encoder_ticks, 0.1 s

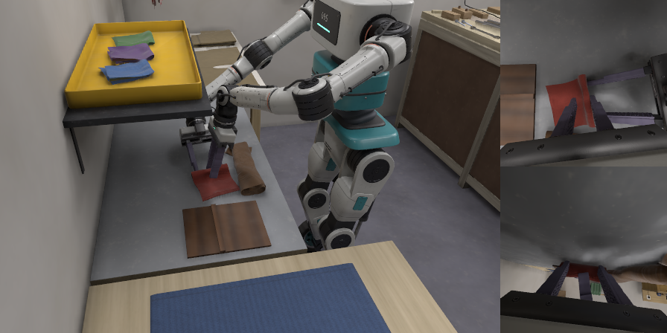R joints 58 -10 -55 5 -66 69 -111, 541 111 19, -9 87 -48, -99 -10 0, 70. L joints 75 30 -97 89 63 -70 72, 535 141 37, 25 2 -97, 11 -99 0, 34. Torso joints 403. Base. Camera 657 1172 756, -19 -80 -56, -97 22 1
2708,1936,1423,2110,1299,2831,789,70,2897,2389,939,3060,2759,1253,2869,34,403,0,0,2048

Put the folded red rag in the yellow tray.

2706,1938,1422,2115,1299,2830,792,70,2890,2381,936,3048,2756,1251,2872,34,403,0,0,2048
